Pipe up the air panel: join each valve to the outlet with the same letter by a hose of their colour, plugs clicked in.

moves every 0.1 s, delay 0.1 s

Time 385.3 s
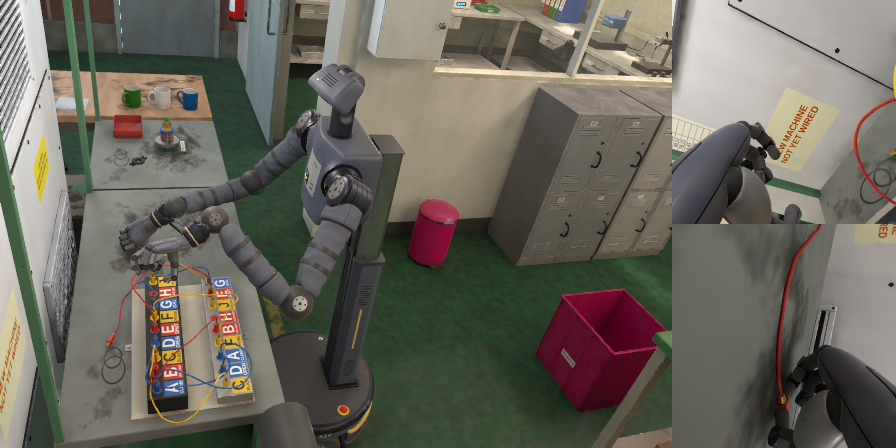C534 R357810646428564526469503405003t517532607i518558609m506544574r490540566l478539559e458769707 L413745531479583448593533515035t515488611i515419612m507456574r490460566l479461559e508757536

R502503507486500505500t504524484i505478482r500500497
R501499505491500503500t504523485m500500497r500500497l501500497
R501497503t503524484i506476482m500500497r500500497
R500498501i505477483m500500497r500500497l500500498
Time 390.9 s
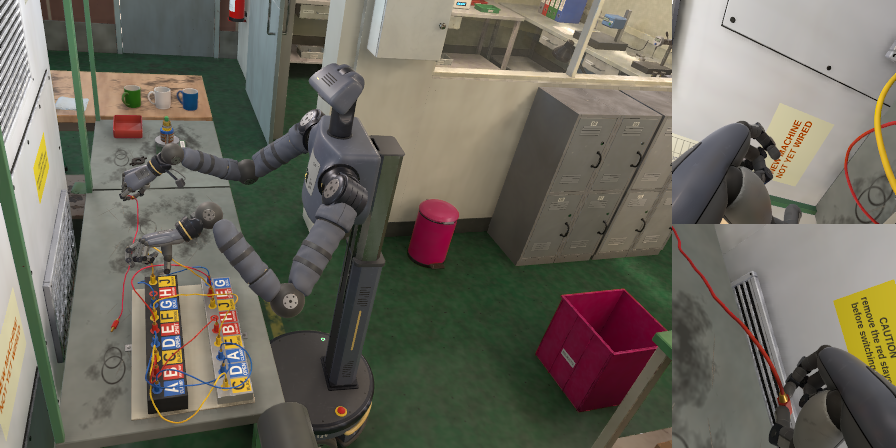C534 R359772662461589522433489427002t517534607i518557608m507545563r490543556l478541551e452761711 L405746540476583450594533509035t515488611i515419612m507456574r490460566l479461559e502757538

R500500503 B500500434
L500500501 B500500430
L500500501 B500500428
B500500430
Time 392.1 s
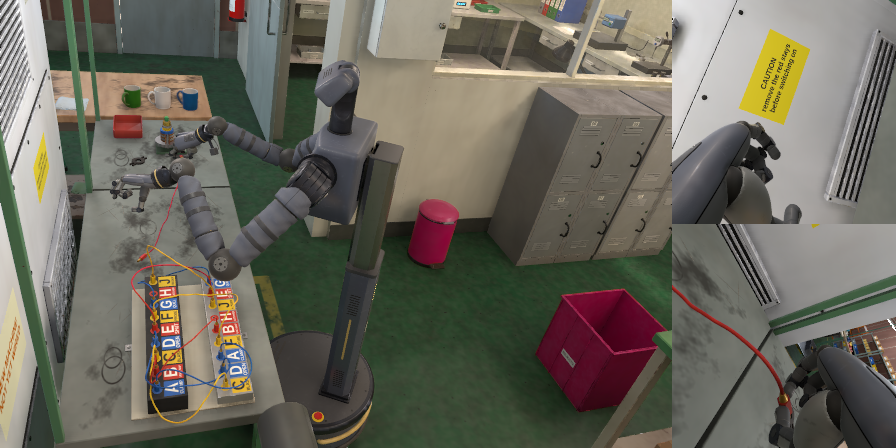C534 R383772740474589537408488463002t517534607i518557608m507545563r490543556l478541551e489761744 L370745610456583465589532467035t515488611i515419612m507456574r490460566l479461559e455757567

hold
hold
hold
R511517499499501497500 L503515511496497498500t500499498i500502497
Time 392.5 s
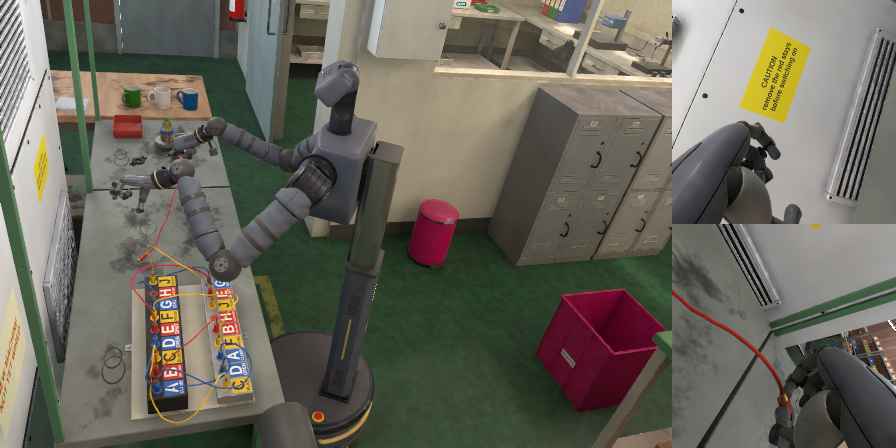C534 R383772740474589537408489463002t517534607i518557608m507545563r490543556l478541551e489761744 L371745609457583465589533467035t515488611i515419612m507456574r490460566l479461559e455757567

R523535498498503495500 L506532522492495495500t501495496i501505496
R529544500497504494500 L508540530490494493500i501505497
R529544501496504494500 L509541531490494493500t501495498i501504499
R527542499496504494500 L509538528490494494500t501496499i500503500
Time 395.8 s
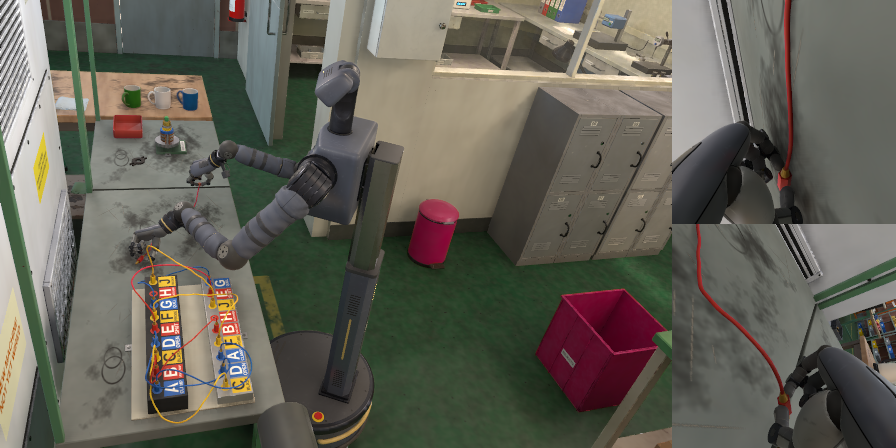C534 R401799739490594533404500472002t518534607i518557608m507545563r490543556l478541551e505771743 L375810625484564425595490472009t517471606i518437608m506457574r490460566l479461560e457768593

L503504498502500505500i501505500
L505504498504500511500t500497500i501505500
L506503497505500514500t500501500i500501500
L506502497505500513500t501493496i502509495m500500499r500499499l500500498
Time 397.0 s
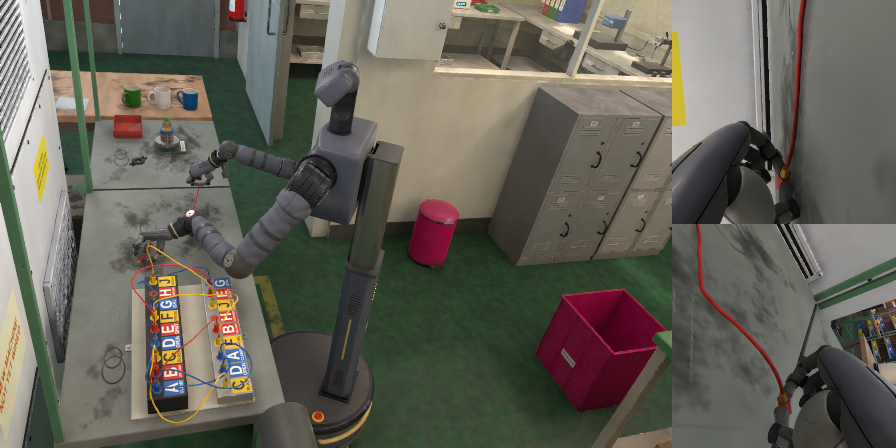C534 R401799739490594533404500472002t518534607i519557608m507545563r490543556l478541551e505771743 L377809624470564430595514472002t518466607i520443608m506456567r491460560l479460555e463771588

R494467483492500502500 L500473500505502499500
R493457478490500502500 L501463499508502499500i498511493m500499498r499499498l500499498e495493484
R493453476488500502500 L500456499510503499500
R493457477489499502500 L498453500510504500500t501488493i498512492m500499498r500499499
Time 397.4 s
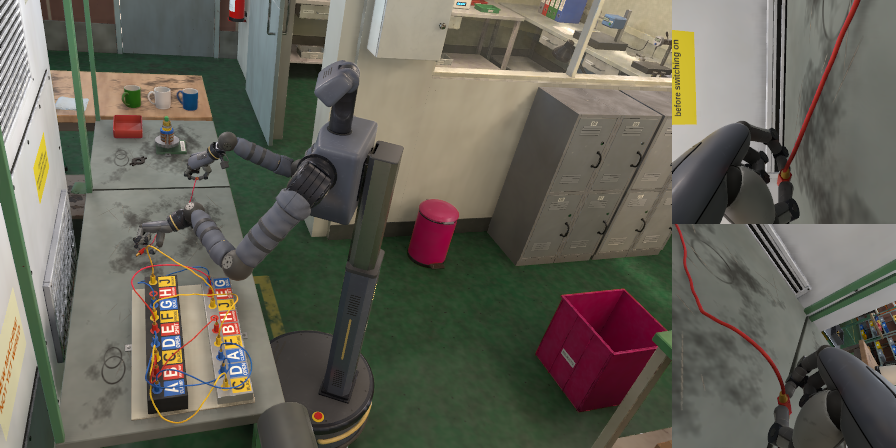C534 R399784731488597520404494472002t518534607i519557608m507545563r490543556l478541551e498769741 L377797625468570437594516471002t518466606i522443608m506456564r490460557l479459552e461768581

R494464482491499502500 L497454501510504500500t502489494i499511493r500498499l500499499
R497479490494500501500 L494456502510505500500
L488458504511506499500
L479466506511507496500
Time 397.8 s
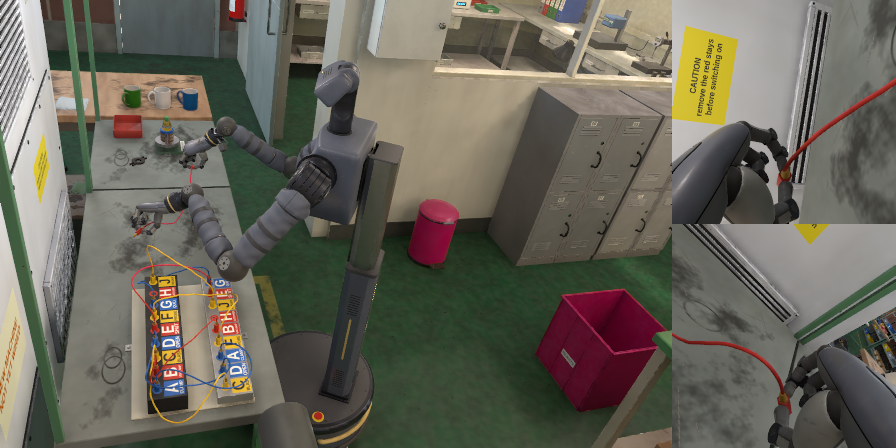C534 R397772724486599509404489472002t518534607i519557608m507545563r490543556l478541551e494766740 L374777626463579451592521466002t518466606i522443608m506455562r490458556l478458551e458764577

L471476509511508493500
L464490511510508490500e477481510
L461501511508507488500t502488493i499512492
L467506509506505490500t503485491i500514490
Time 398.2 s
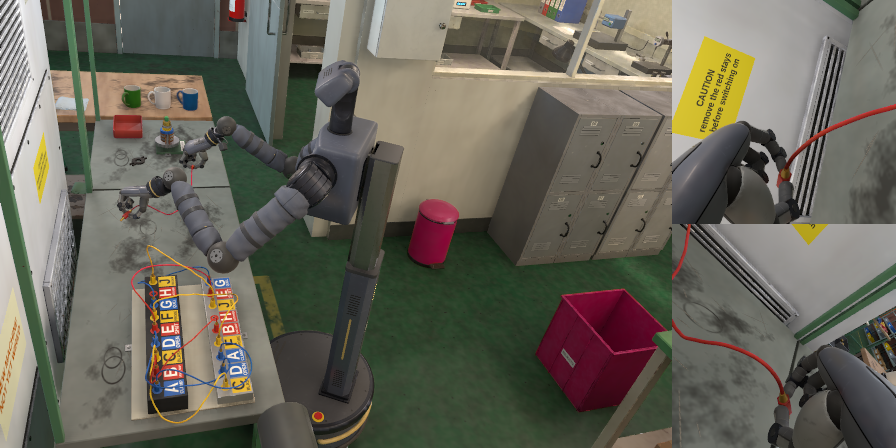C534 R397772724486599509404489473002t518534607i519557608m507545563r490543556l478541551e494766740 L363769629467588467590518460002t518466606i522443608m506455562r490458556l478458551e450759580

L477507507505503493500t503483490i499516488
L489505503t503481488i499518486
L497501500501501499500t503478486i503520485
Li504519486r500499500
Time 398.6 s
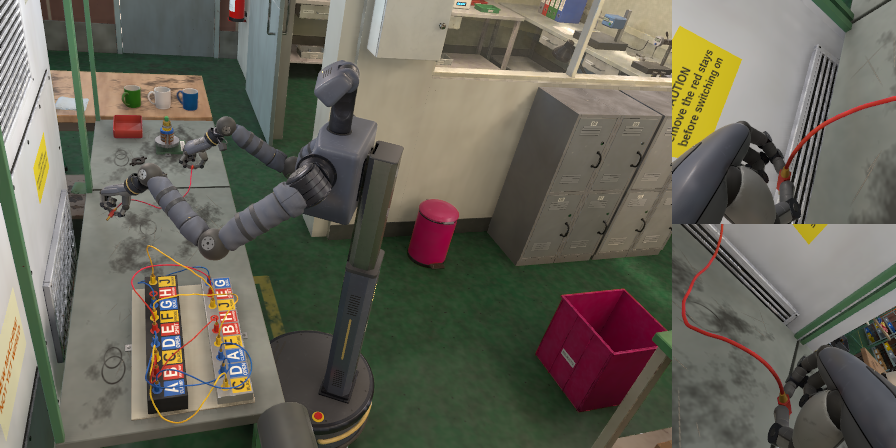C534 R397772724486599509404489473002t518534607i519557608m507545563r490543556l478541551e494767740 L352772632476594475589511457002t519466607i519443608m506455562r490458556l478458551e444753585

Lt502482489i503516490m500499499r500499499
Lt501487492i502512493l500499499
Lt501489494i502510494 B500500503
Li501511493 B500500512
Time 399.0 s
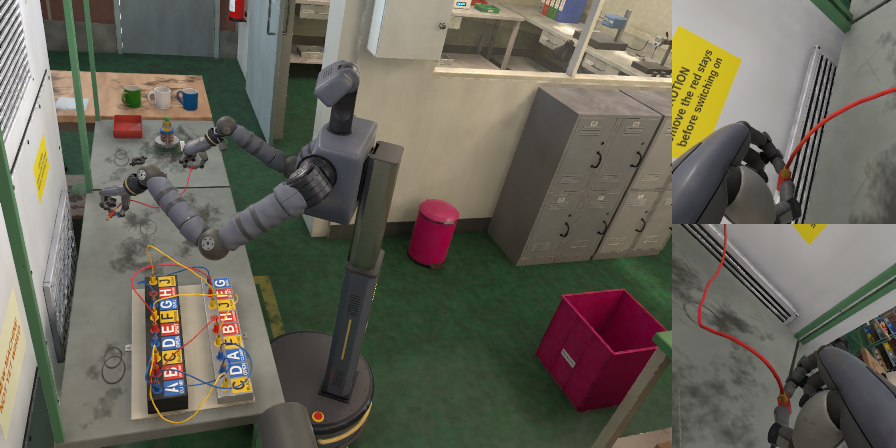C534 R397772724486599509404489472002t518534607i519557608m507545563r490543556l478541551e494767740 L352772632476594475589511456003t520466607i520443608m506454562r490457555l478458550e444753585

Lm500501501r499500500l500501501 B500500526
R499499498 L500500498 B500500541
R499499497 B500500554
L500500497 B500500563
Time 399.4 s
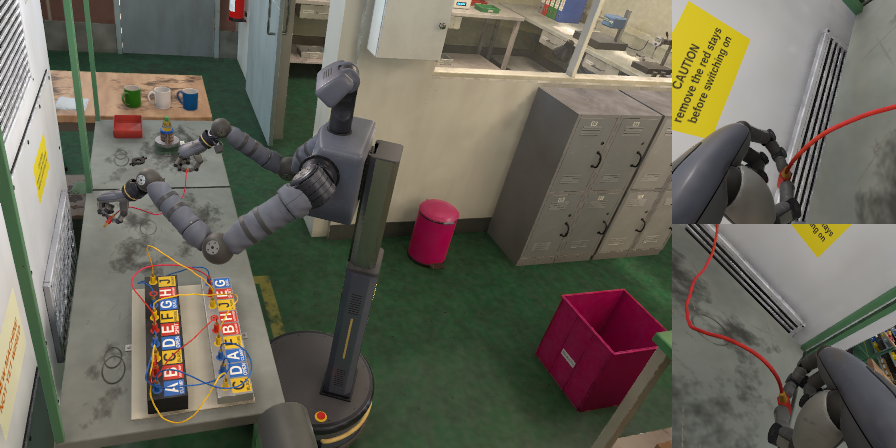C534 R392772714486599508407489466002t518534607i519557608m507545563r490543556l478541551e487766736 L354772619478594473592511463002t519466606i522443608m506455562r490457555l478458550e449753578

R500500498 L501500498 B500500569
B500500571
B500500571
B500500568
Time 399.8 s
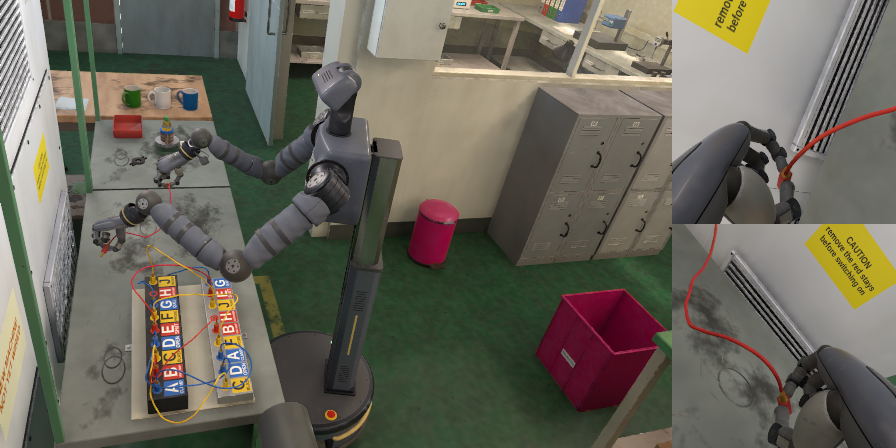C534 R382772682484599505416489447002t518534607i519557608m507545563r490543556l478541551e471766724 L364772581484594470598511482002t519466606i522443608m506455562r489457555l477458551e466754561

B500500563
B500500553
B500500541
L500499502t499488493i499512493r500500501l501500500 B500500528
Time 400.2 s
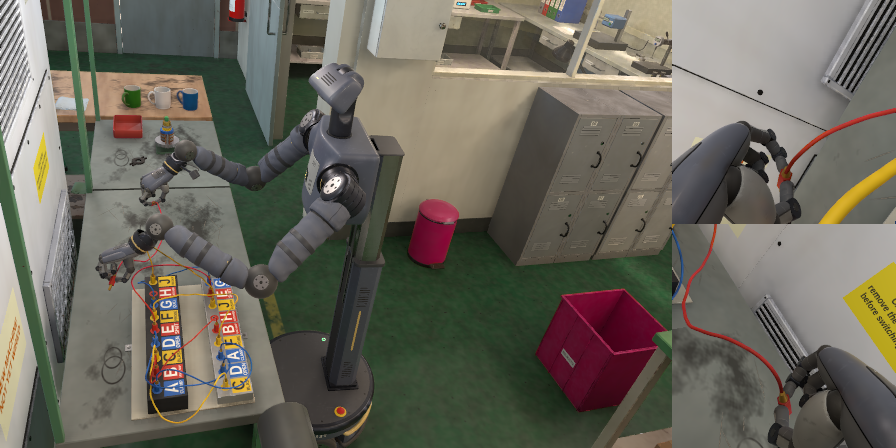C534 R379772649484599502428489431002t518534607i519557608m507545563r490543556l478541551e456766707 L383772546490594467599511503002t519466606i522443608m506455562r489457555l477458551e487754547

R500500503 L499499503 B500500514
R500500503 L498499503499500500500
L499500502
hold
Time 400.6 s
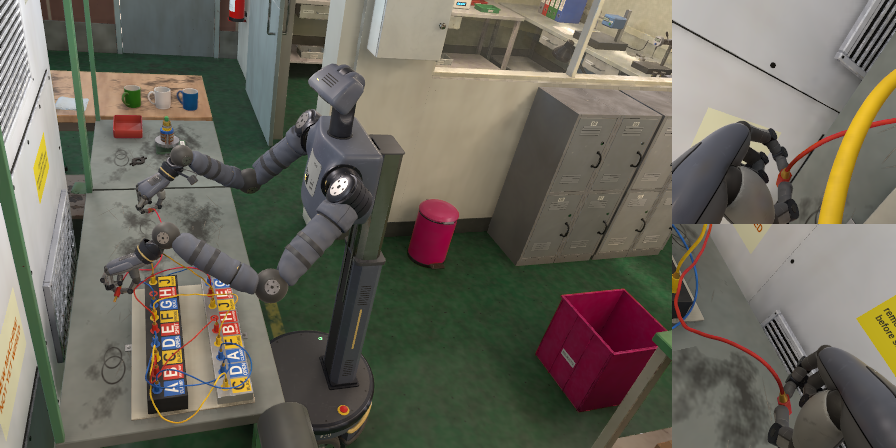C534 R379772643484599501431489428002t518534607i519557608m507545563r490543556l478541551e455766705 L386772541492594466599511507002t517466606i522443608m506455562r490457556l478458551e489753546

hold
hold
hold
hold
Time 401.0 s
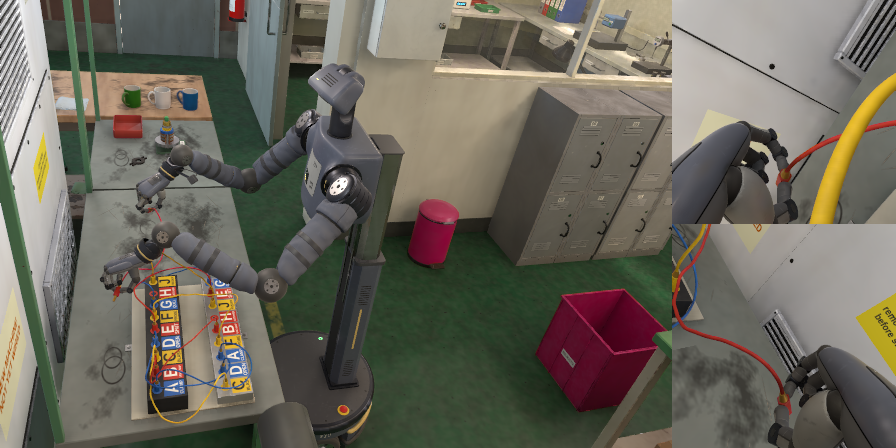C534 R379772643484599501431489428002t518534607i519557608m507545563r490543556l478541551e455766705 L386772541492594466599511506002t517466606i523443608m506455562r490457556l478458551e489754546

R502497493497500498500 L509497502504502499500
R504494485495499497500t500511494i502490494 L520494504509504498500
R505491478493499496500e495497490 L528492503513505498500
R506491475492499495500e492494496 L531491504515506498500t503487493i499513492
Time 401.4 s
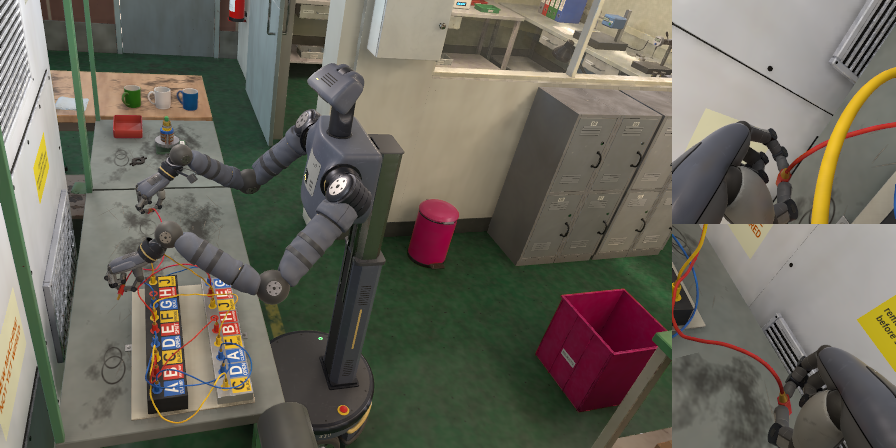C534 R380771640486599497431488428002t518534607i519557608m507545563r490543556l478541551e455766703 L390771543492596472599510504002t517466606i523443608m506455562r490457556l478458551e492754544

R506492474491499494500e491492498 L532492505516506499500t503484491i499515490
R506494476491499494500e492492499 L532495506516506500500t503482490i502518488
R506494475491499494500e494494495 L532497506516507501500t503479487i505520486
R506496474491499493500e494495494 L532498505516507502500t503477485i505522484
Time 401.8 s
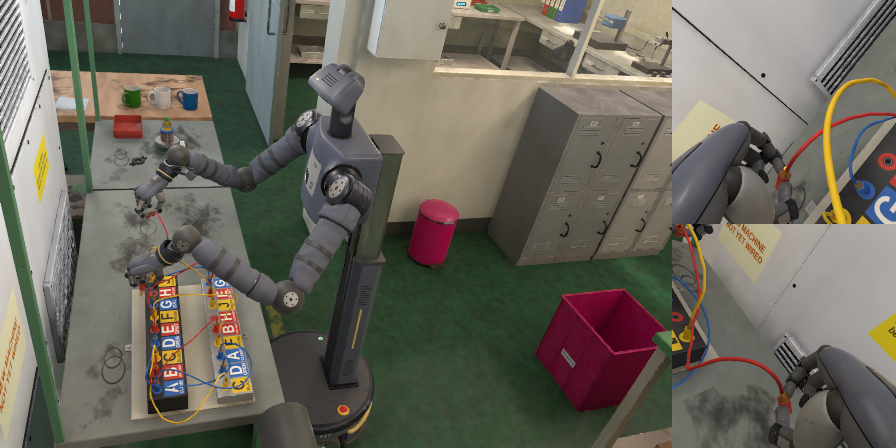C534 R383768629495599485431486429002t518534607i519557608m507545563r490543556l478541551e451763701 L404768546490599496599510497002t517466607i518443609m506455562r490457556l478458551e503758539

R506497474492499493500e493494495 L531499505516507503500t504475483i506524482
R506498474492499493500e494494497 L530500505516507503500
R506499475492499493500e494494497 L530501505516507503500t504474482i506524481
R506500475492498493500e494494497 L531501505516507503500
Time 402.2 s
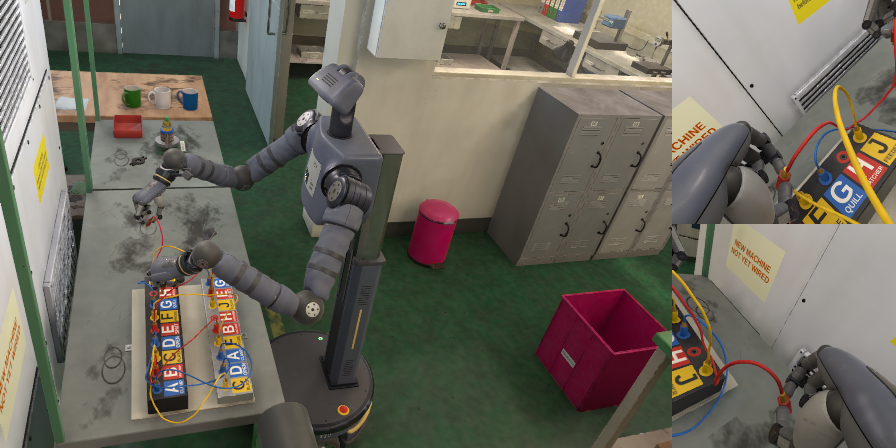C534 R387766615508596472430485430002t518534607i519557608m507545563r490543556l478541551e448760699 L419767551485596523598518489002t517466607i518443609m506455562r490457556l478458551e521763537

R506500475492498494500e495494496 L531501506516508502500
R506500474492499494500e495495495 L531502506516509500500
R506501474492499493500e495495495 L531505506515509497500
R506502475492499492500e495494494 L531510506514508494500
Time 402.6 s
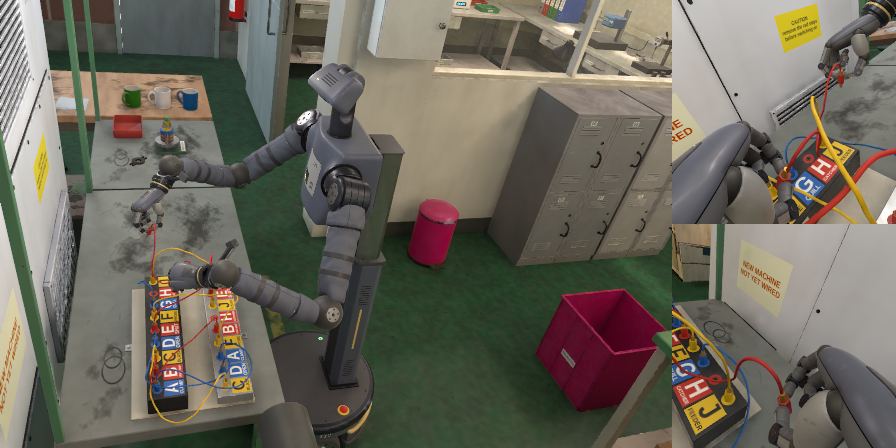C534 R391766605518591463430485430002t518534607i519557608m507545563r490543556l478541551e446758697 L431767554485588544596524483002t517466607i518443609m506455562r490457556l478458551e531766538

R506503475492499492500e496495492 L528520506512507491500
R506505475492499493500e499498488 L525531505510507488500t504475483i506523482
R506507475493499493500 L520539504507505487500t503479487i505520486m500499499r500499499
R506509475494499492500 L515542503504503487500t502484491i503516490m500499498r500499498l500499499
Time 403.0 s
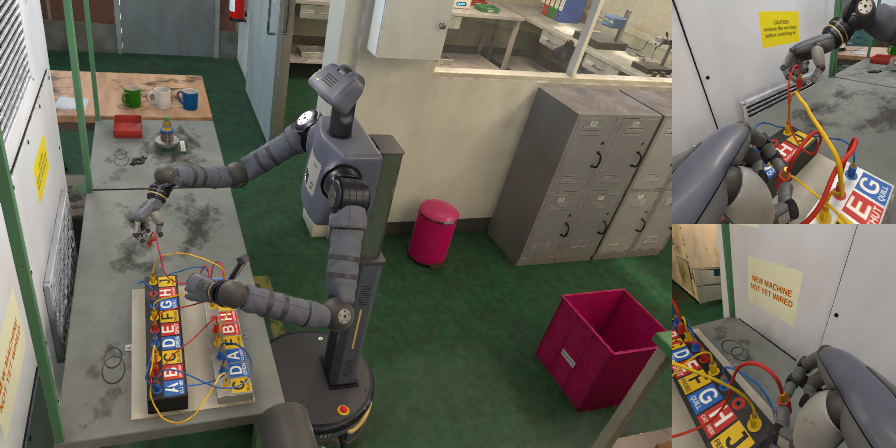C534 R394767594529584453430486430002t518534607i519557608m507545563r490543556l478541551e444756693 L444776558501579561596517477002t517466607i518443609m506455562r490457556l478458551e538768540

R505509480495499493500 L511537503502503489500t502486493i503514492m500500499
R503506486496500496500 L507526502501502492500t502485492i503515491r500500499
R502503493498500498500t501512493i502488493 L504513501t502486492i503514491m500500501r500500501l501501501
L501504500499500499500i503513492m500500501
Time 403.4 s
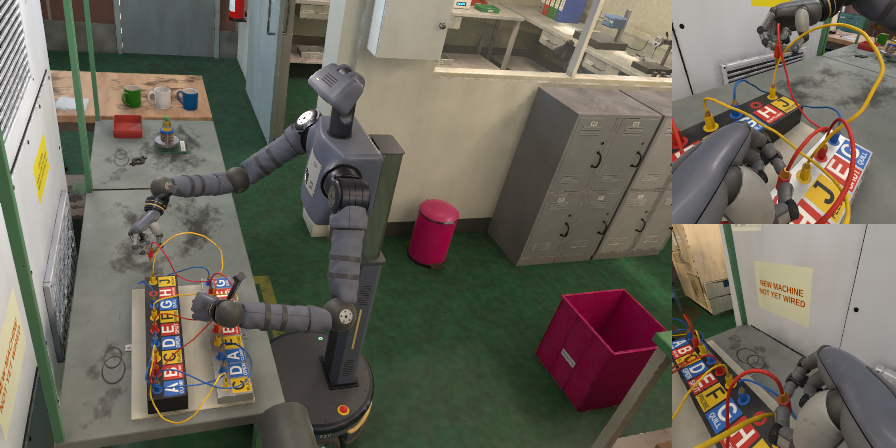C534 R397771585538577448429488430002t518534607i519557608m507545563r490543556l478541551e446756686 L449791560516574565596503473003t517466607i518443609m506455561r490456554l478457550e539769542

hold
hold
hold
hold
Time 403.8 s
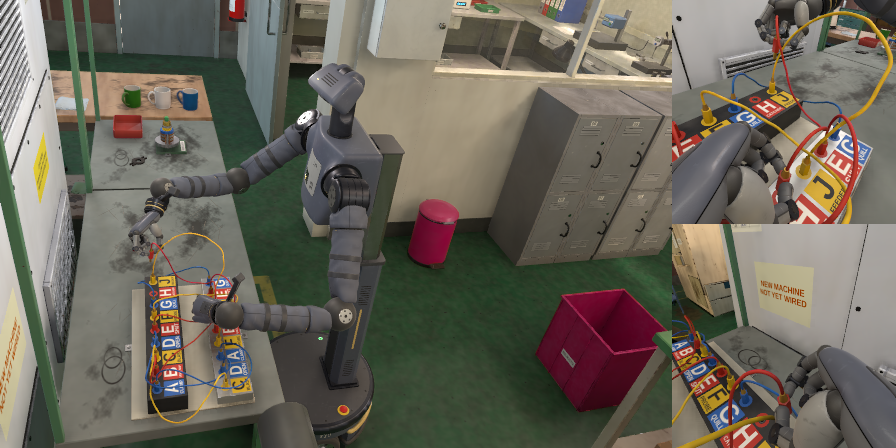C534 R397771584539576448429488430002t518534607i519557608m507545563r490543556l478541551e446756685 L450792560516574565596502473003t517466607i518443609m506455562r490456556l478458551e539769542

L501504501503500498500
L501509502505500497500
L501510502
L500509500501499499500
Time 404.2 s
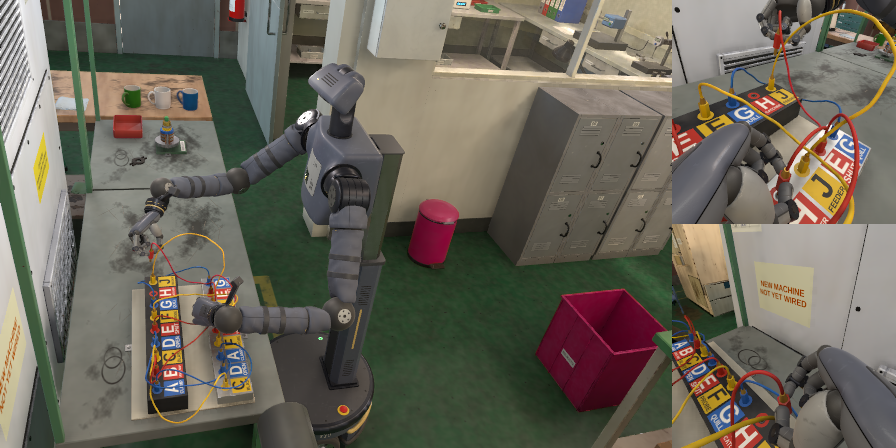C534 R397771584539576448429488430002t518534607i519557608m507545563r490543556l478541551e446756685 L450794560518571568596501473003t517466607i518443609m506455562r490456556l478458551e539769542

L500507499
L501505500
L501504500t502485492i503515491
L501504499t503482490i504517489
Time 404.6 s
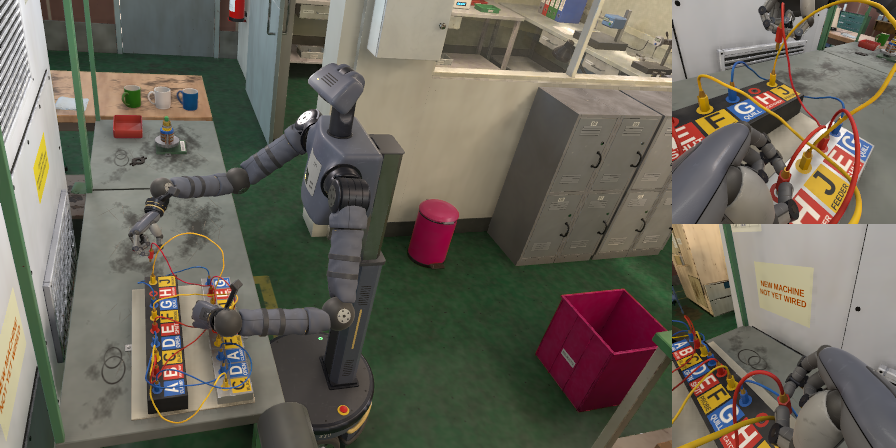C534 R397771584539576448429488430002t518534607i519557608m507545563r490543556l478541551e446756685 L450797560518571568597500474003t517466607i519443609m506455562r490456556l478458551e539770543

L500506498t503480488i504519487
L500508499t503478486i505521485
L501507499500500499500t503476484i506523483
Lt503474482i506524481
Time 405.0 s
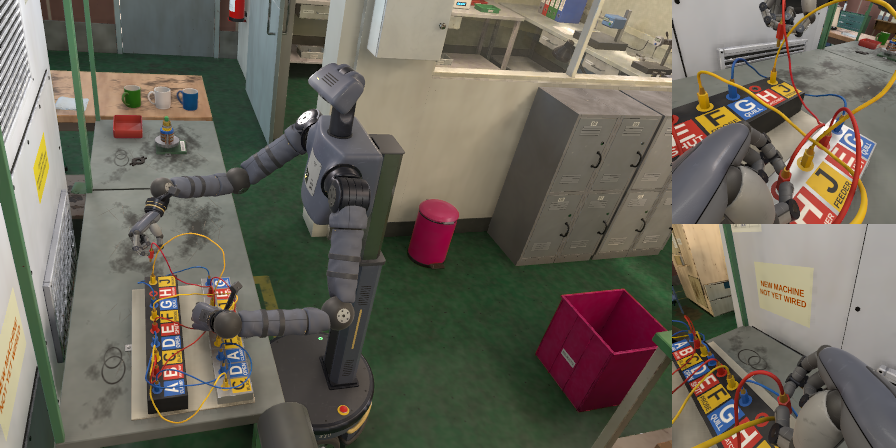C534 R397771585538576448429488430002t518534607i519557608m507545563r490543556l478541551e446756685 L450798560518571568597500474003t518466607i518443609m506455562r490456556l478458551e538770543

hold
hold
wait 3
L501502500t502477485i505522484m500501502r500501501l500500501
L501500500t501487493i502511492m500501505r500501502l501502503
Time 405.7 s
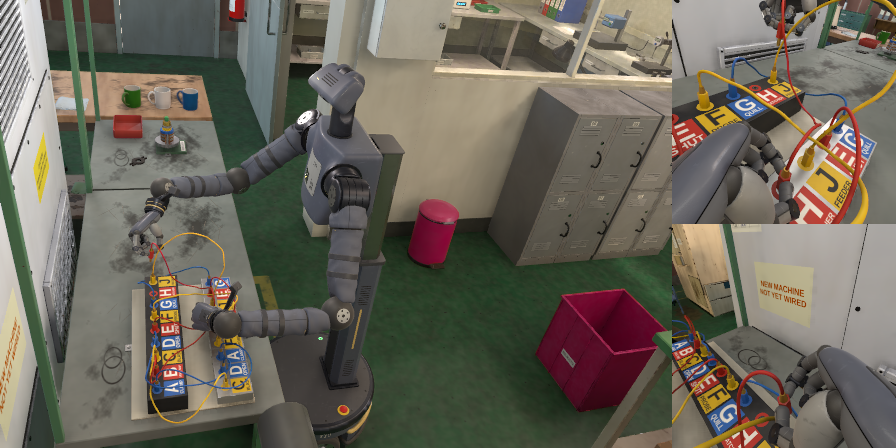C534 R397771584539576448429488430002t518534607i519557608m507545563r490543556l478541551e446756685 L450798560518571568597500474002t518466607i518443609m506455562r490456556l478458551e538770543

L501500500501500500500t500499498i500498497m500501510r500504506l501503505
L501500500500500501500t500503500i500494499m500501509r500502505l500502504
L501498500494500502500t500504500i500494499l500501504
L501496500488500504500i499495500r500500502l500500504
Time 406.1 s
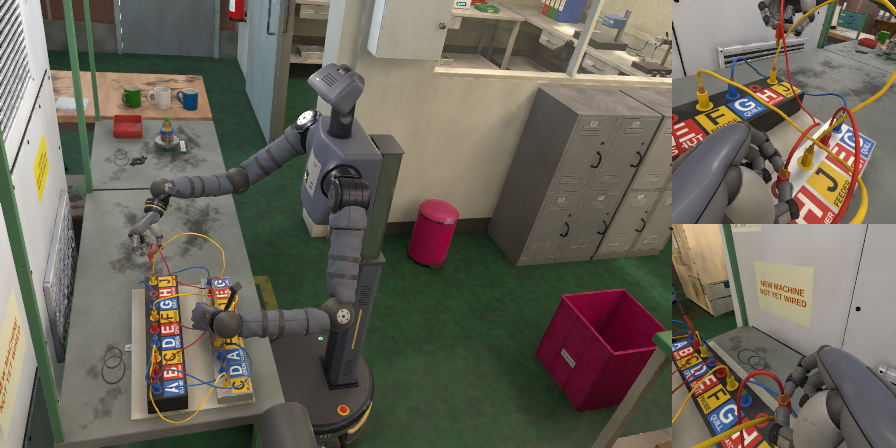C534 R397771584539576448429488430002t518534607i519557608m507545563r490543556l478541551e446756685 L450798560518571568596500474003t518467606i518440607m506456571r490460561l479461555e539770543

L500495500486500505500t500502500i500499500m500500501r500500502l501500504
L500496500485500505500m500500501r500500502l501500505
L500496501485500505500t500499500i500501500r500500502l500500502
L500495501485500505500r500500502
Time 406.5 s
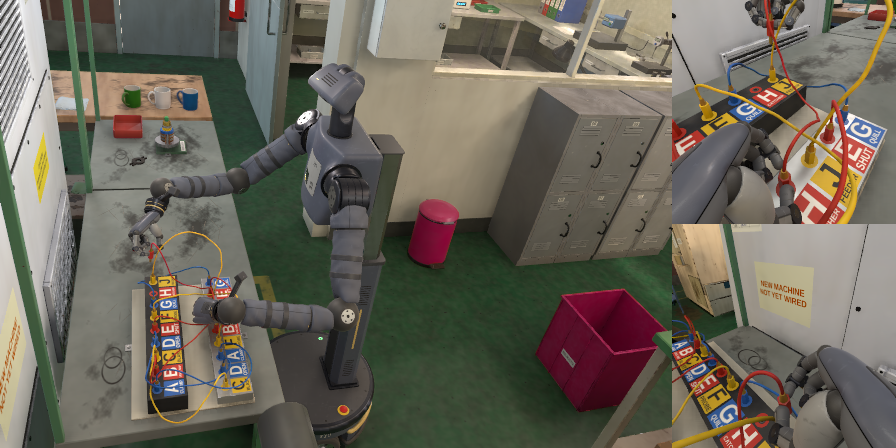C534 R397771584539576448429488430002t518534607i519557608m507545563r490543556l478541551e446756685 L450797559514585551596500473009t518470607i518436608m506457574r490460564l479461560e542768541

L500495500485499505500l500500499
L500496500485500505500
L501497501485500505500e506500500
L501497501486500505500
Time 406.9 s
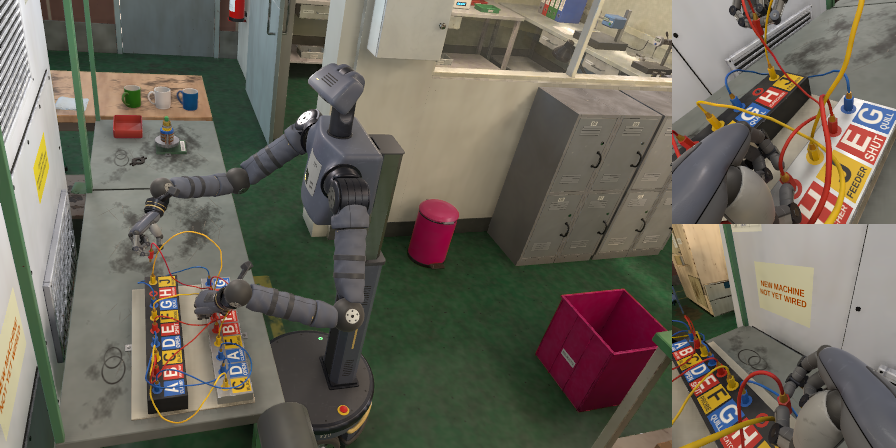C534 R397771584539576448429488430002t518534607i519557608m507545563r490543556l478541551e446756685 L449796558508595530596500474008t518469607i518437608m506457574r490460566l479461560e545767540

L500498501492500503500
L500499500497500501500
hold
hold
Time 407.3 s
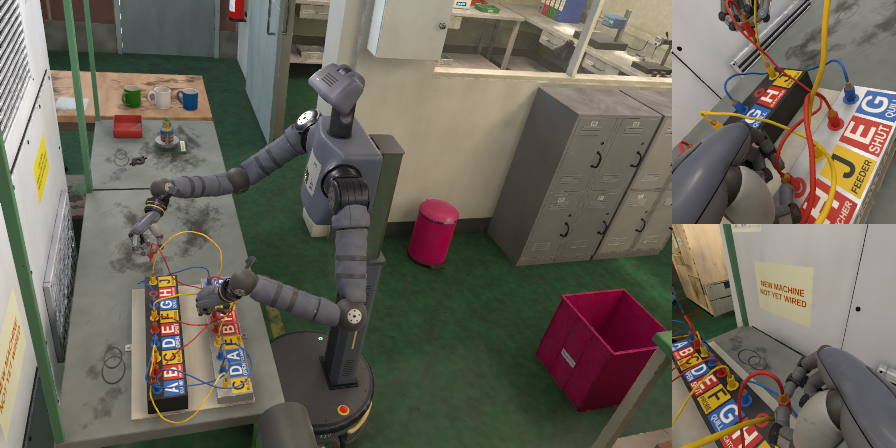C534 R397771584539576448429488430002t518534607i519557608m507545563r490543556l478541551e446757685 L449795558504599517597500474007t518469607i518437608m506457574r490460566l479461560e547767540

Lt500496500i501505500
L500500500
Li501505500
Lt500498500i500505500
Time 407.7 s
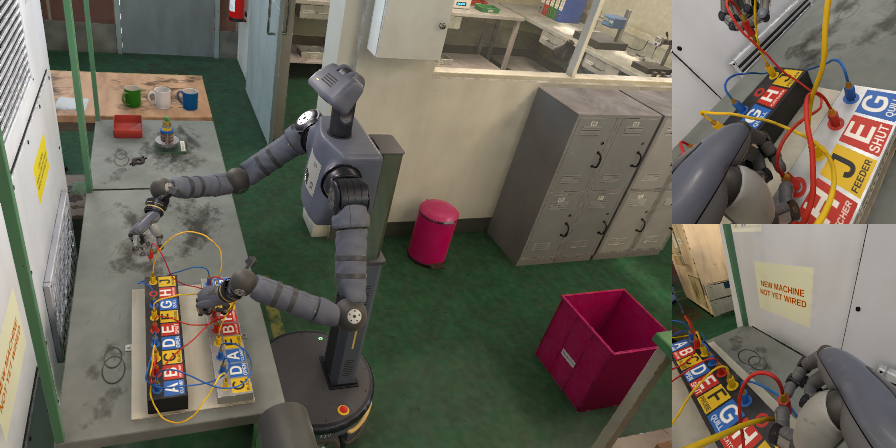C534 R397771584539576448429488430002t518534607i519557608m507545563r490543556l478541551e446757685 L449795558504598517597500474002t518466607i519441608m506457574r490460566l479461560e547767540

Li500505500
Lt499498500i500505500
Lt500498498i501503498m500500499r500500499l500500499
Lm500500498l500500498
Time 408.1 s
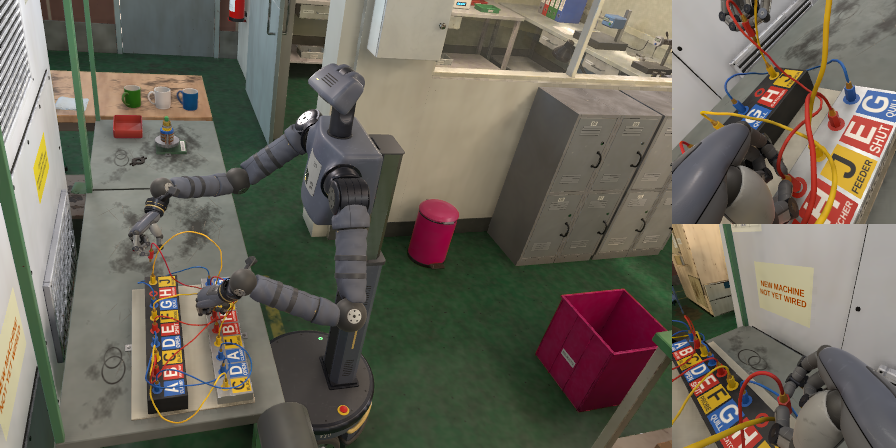C534 R397771584539576448429488430002t518534607i519557608m507545563r490543556l478541551e446757685 L449795558504598517597500474000t517465607i519445608m507457574r490460566l479461560e547767540

Lt501495497i501505497m500500497r500500498l501500498
Lt501494497i501506497r500500498l501499498
Li501507497m500500498l500499498
L500501500t501493497r500499498
L500505500500500499500t501492496i501508496m500500499l500500499
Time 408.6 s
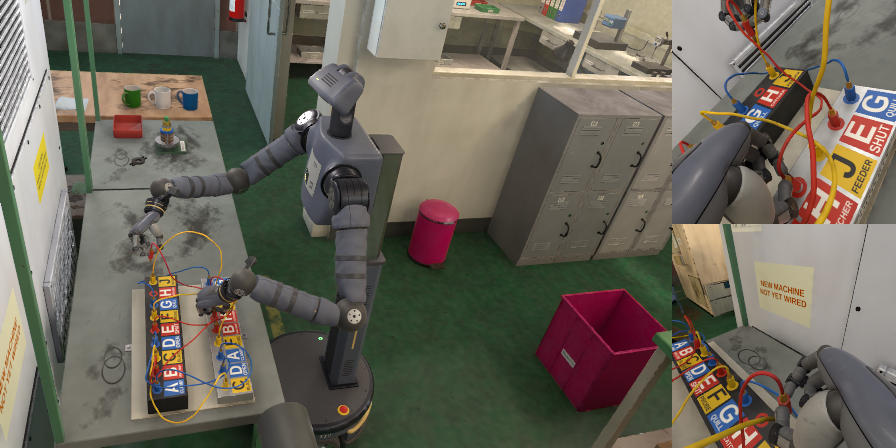C534 R397771584539576448429488430002t518534607i519557608m507545563r490543556l478541551e446757685 L449795558504598517597500474000t518465606i519445608m507457570r490460563l479460557e547767540

L501512499500500498500t501491496m500500499
L502514498
L502512499t501490496i502509495m500500499r500500499l500500499
hold
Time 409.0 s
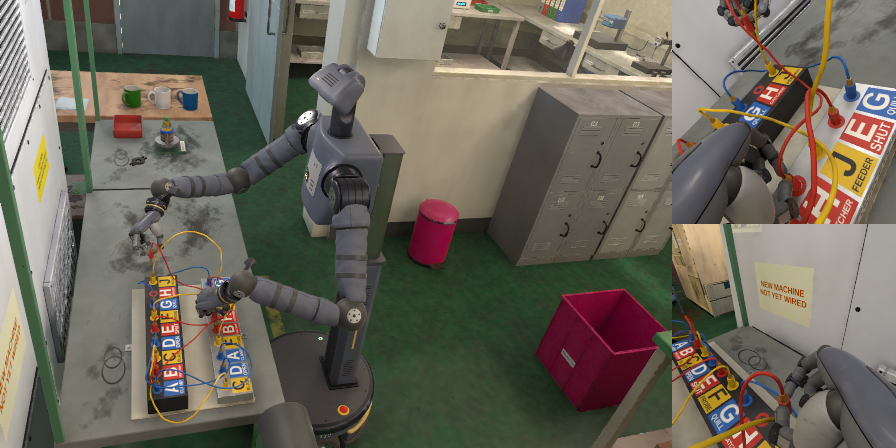C534 R398771585538576448429488430002t518534607i519557608m507545563r490543556l478541551e446756685 L449797558505598517597499474000t518465606i519445607m507457570r490459562l478460556e546767540

Lt501489495i502511495m500500499
hold
R500500498 L502507500t500488495i501512494r500500499l501500499
R503496485498500500500 L501504500t499495499i500505498m500500501r500500501l501500500
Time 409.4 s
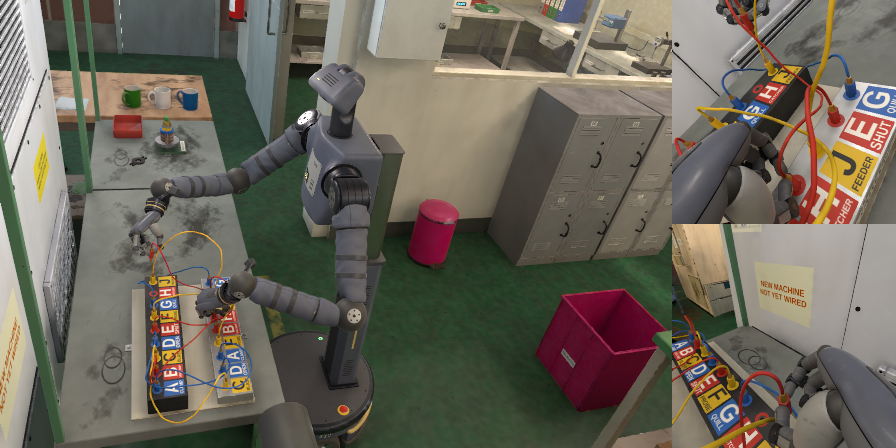C534 R398771585538576448429488430002t518534607i519557608m507545563r490543556l478541551e446757685 L449797558505598517597499474000t518465606i519445607m507457568r490459561l478460555e546767540

R507493470497500500500 L501501501500500500500t497509504i497489503m500500503r500500502l500500502
R508510468500500497500e500493479 L501500502500500501500t496518505i496476504m500500505r500501505l500502503
R507533475503500494500e496490485 Lt497523505i496473504m500500505l500501503
R504540485504500494500t502515492i503485491e494489490 L499498500t499515502i498484502
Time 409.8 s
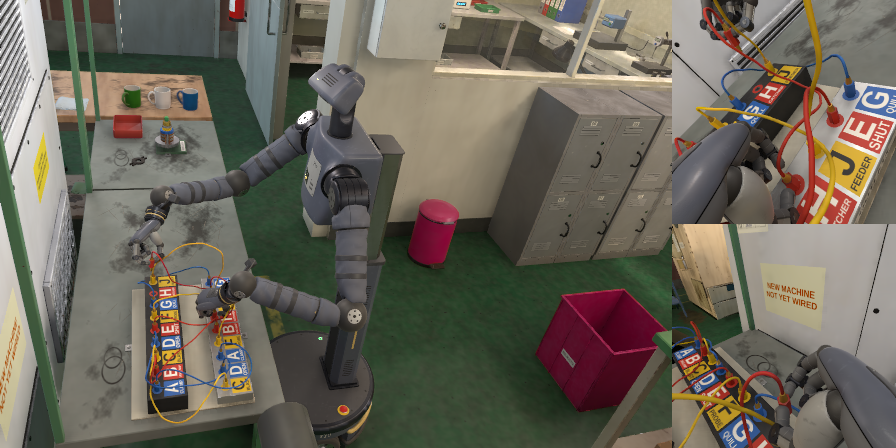C534 R401774573541574447429490430002t518534607i519557608m507545563r490543556l478541551e447755679 L449797558505598517597500474020t515477610i516428611m507457573r490460564l478461558e547767540

R501535493504500495500t502517490i504483489e494490493 L498495498i499495500l500500501
R500521497503500497500t502520488i504481487e496493496 L497480491500500501500
Ri504481488 L496463485
Rt501515491i503485491m500501499r500501499l500501499 L495452483501500503500
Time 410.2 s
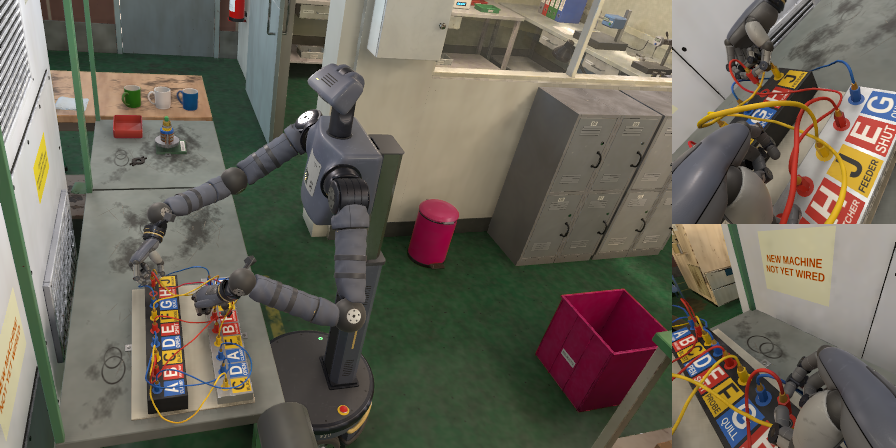C534 R402786570546574451429498430002t518534607i519557608m507545563r490543556l478541551e444751675 L448788554504599517597501474035t515487611i515419612m507457575r490460566l478462559e545765537

Rt501513493i503487493 L495448485502500504500l501499501
L495447488502501506500
Rl500500501 L495446490503500509500e490490491
L493447495504500511500e488494495
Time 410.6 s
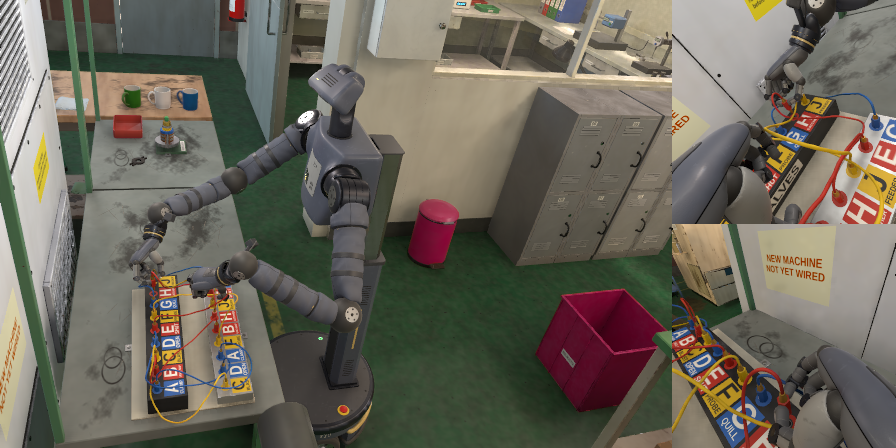C534 R402786570546575451429498430003t518533607i518557609m507546562r490544555l478542550e444751675 L446765549494598520596511474034t515486611i515419612m507457575r490460566l479461560e541759530

L489449502505500512500
L481457510505500512500t498506500
L476468516504501512500t496509500
R503499499 L484481511502501507500t497509499
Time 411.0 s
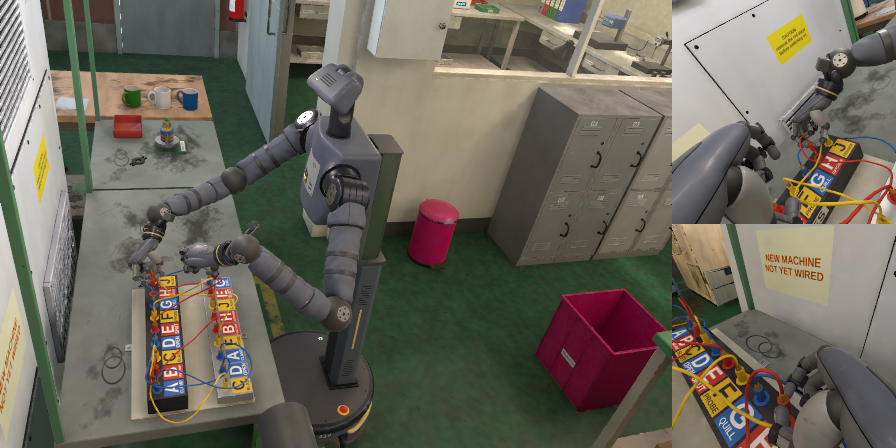C534 R402786570546574451429498430003t518533607i518557609m507546562r490544555l478542551e444751675 L438749552478594525593529475033t516485611i515419612m507457575r490460566l479461560e535759530

L494495505t499502500
R499501501 L498501502501500500500t500499500
L499502502t501498500
hold
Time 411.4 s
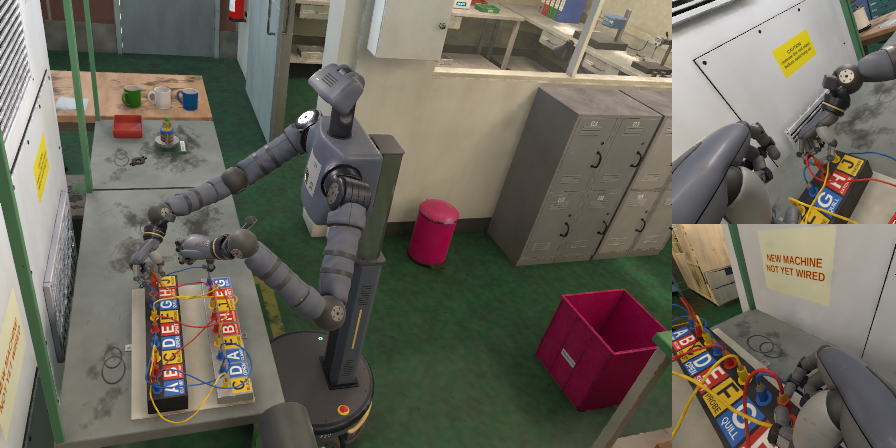C534 R402786570546575452429498430003t518533607i518557609m507546562r490544555l478542551e445751675 L435746554474593526591532475036t515488611i515419612m507457575r490460566l479461560e530759531

hold
R501503500496500501500
R500508499492501503500e504508506 L500500500
R500511500493501503500t501514493i503486492m500500501r500500501e503506506
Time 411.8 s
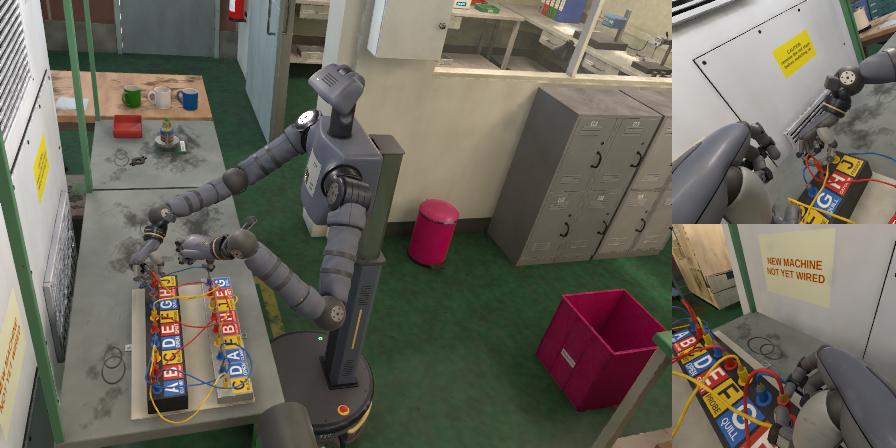C534 R402787570545573448429494430003t518533607i518557609m507546562r490544555l478542551e445752675 L435746554474593526591533475035t515487611i515419612m507457575r490460566l479461560e530759531

R500509501t501513493i503487492
R500508500499500500500
R501507499
R501508500t501514492e499499500
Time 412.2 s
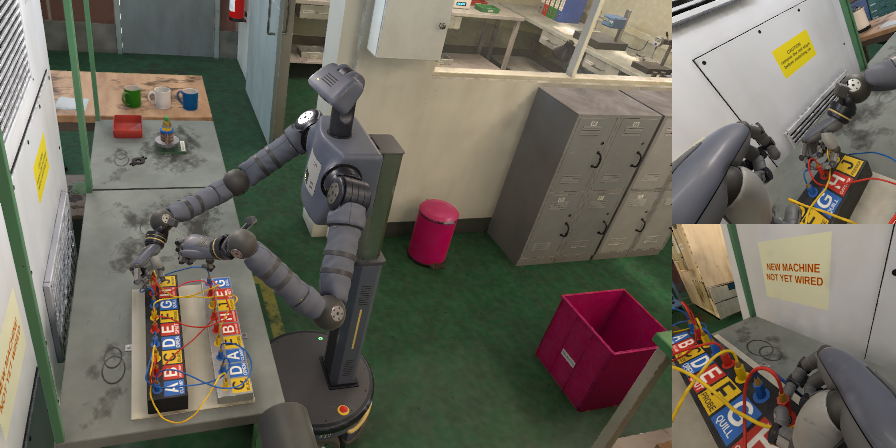C534 R402790570543571445429490431003t519533607i518557609m507546563r490544556l478542551e446753677 L435746554474593526591532475035t515487611i515419612m507457575r490460566l479461560e530759531

R500510500t500517491i503485491e497498500
R499509501t501519489i504482489
R499507501501500499500t501521487i505480486
Rt501524485i505479484
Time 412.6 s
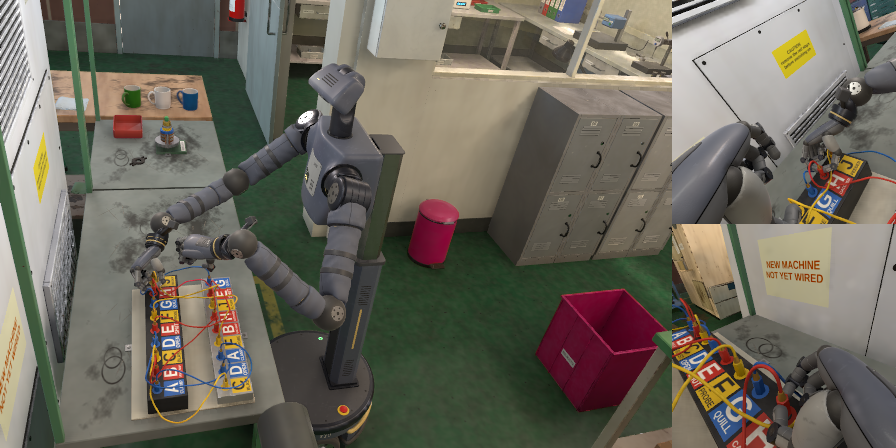C534 R402792570543571444429489431003t520533607i519556609m507546563r490544556l478542551e446753677 L435746554474593526591532475035t515487611i515419612m507457575r490460566l479461560e530759531

Rt502526483i506477482
hold
R500503500t501523485i505480485m500499501r500499501l501499501
R501501499500500500500t499512493i502491493m500499505r500498504l501497503
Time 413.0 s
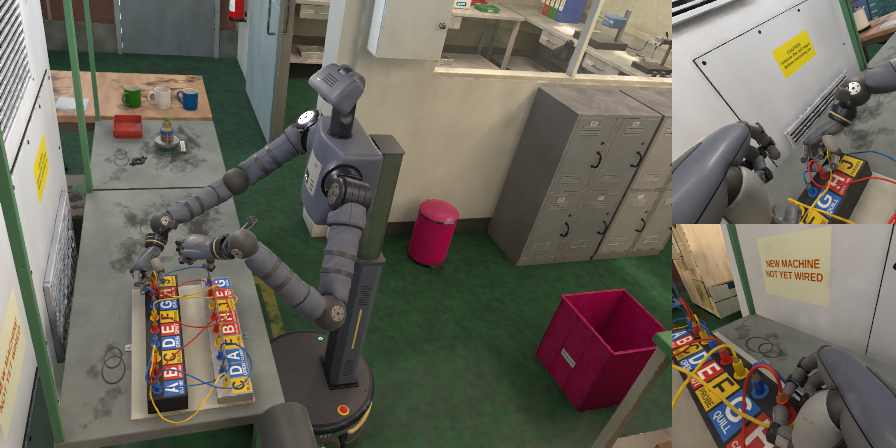C534 R402792570544571445429490431002t520533607i518556608m507545563r490544556l478542551e445753676 L435746554474593526591533475035t515487611i515419612m507457575r490460566l479461560e530759531

R501500499t498501498i500503498m499498509r500499506l501497506
R501500500500500501500t498498499i499506499m499500507r500498508l500499504
R500498500504500503500t498497500i499507500l500500502
R500496500509500506500t498497501m500500502l500500502
